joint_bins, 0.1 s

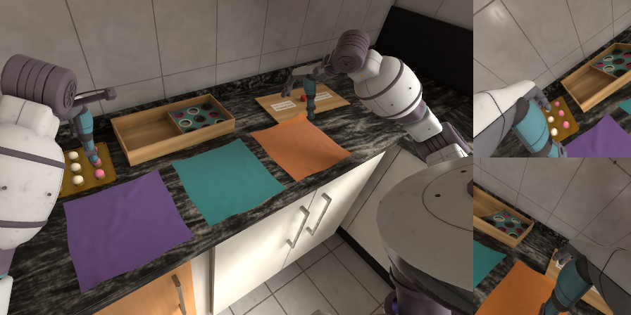R joints 108 52 -44 113 -118 100 -135, 746 -267 171, 0 0 -100, 100 0 0, 119, tips 21 -14 152, 30 130 154, 6 130 155. L joints 110 59 -44 102 66 -94 33, 776 385 196, 0 0 -100, -100 -1 0, 58, tips 22 -3 153, 22 -109 154, 8 -54 93. Torso joints 307. Base. Camera 166 326 662, 61 -38 -70, -47 -88 7

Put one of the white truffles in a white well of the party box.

128 128 128 128 128 128 128 255 128 128 128 128 128 128 128 128 128 126 128 128 126 126 130 128 95 128 125 128 128 131 128 128 128 128 128 128 128 128
